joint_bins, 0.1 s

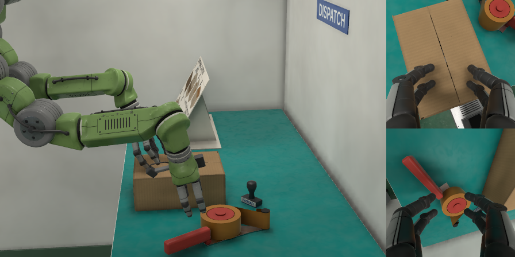R joints 13 -1 36 62 51 -105 -66, 558 -230 119, 24 26 -94, 2 96 27, 55, tips 18 -36 147, 18 35 147, -18 35 147, -18 -36 147. L joints -17 -34 58 71 27 -83 106, 485 59 128, 40 -18 -90, -40 -91 0, 63, tips 19 40 147, 18 -39 147, -18 -39 146, -18 42 147. Torso joints 830. Base. Camera 395 -1540 765, 12 94 -32, 99 -13 -2

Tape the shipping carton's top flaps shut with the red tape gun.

130 126 124 134 123 134 97 112 128 128 128 128 128 128 128 128 128 128 128 128 128 128 128 128 128 128 128 128 128 128 128 128 128 128 128 128 128 128 128 128 128 128 128 128
